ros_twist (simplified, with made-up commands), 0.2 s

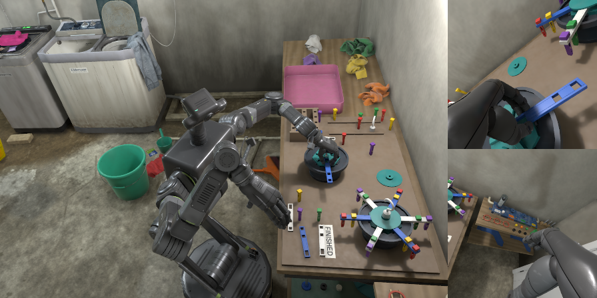R 432 -259 501, 0 0 -100, 100 0 0, 96, tips 15 -12 123, 21 106 124, 4 106 125, -13 107 122, -28 104 102. L 416 380 127, 1 -2 -100, -92 -40 0, 16, tips 16 -30 124, 24 -61 126, 6 -61 125, -10 -43 56, -22 -42 51. Base. Camera 749 -856 1352, -44 61 -66, 86 50 -12

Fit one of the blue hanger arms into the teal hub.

right_twist: {linear: {x: 0.000, y: 0.000, z: 0.000}, angular: {x: 0.00, y: 0.00, z: 0.00}}
right_gripper: {position: 0.096}
right_thumb: {thumb_x: 0.000, thumb_y: 0.000, thumb_z: 0.000}
right_index: {index_x: 0.000, index_y: 0.000, index_z: 0.000}
right_middle: {middle_x: 0.000, middle_y: 0.000, middle_z: 0.000}
right_ring: {ring_x: 0.000, ring_y: 0.000, ring_z: 0.000}
right_little: {little_x: 0.000, little_y: 0.000, little_z: 0.000}
left_twist: {linear: {x: -0.002, y: -0.002, z: -0.017}, angular: {x: 0.00, y: 0.00, z: 0.00}}
left_gripper: {position: 0.001}
left_thumb: {thumb_x: 0.000, thumb_y: 0.000, thumb_z: 0.000}
left_index: {index_x: 0.000, index_y: 0.000, index_z: 0.000}
left_middle: {middle_x: 0.000, middle_y: 0.000, middle_z: 0.000}
left_ring: {ring_x: 0.000, ring_y: 0.000, ring_z: 0.000}
left_little: {little_x: 0.000, little_y: 0.000, little_z: 0.000}
cmd_vel: {linear: {x: 0.000, y: 0.000}, angular: {z: 0.00}}
